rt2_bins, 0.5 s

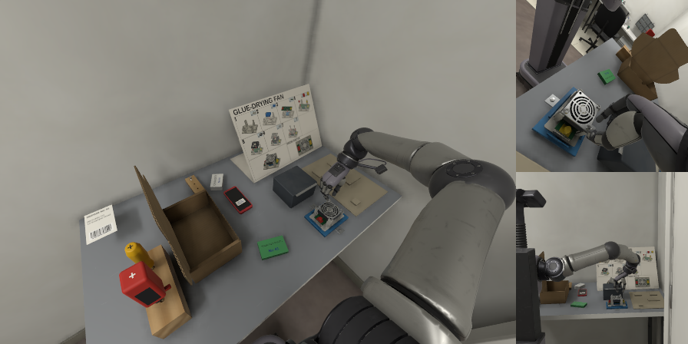R 380 -446 84, -6 -7 -100, -1 100 -7, 8, tips 13 24 105, 13 54 105, 6 37 61, -8 34 54. Base. Head -27 44. Camera 123 -41 595, 64 -33 -70, -46 -89 0

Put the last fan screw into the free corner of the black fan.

0 128 128 145 128 128 128 227 128 128 128 128 128 128 128 128 129 128 128 128 128 128 128 128 128
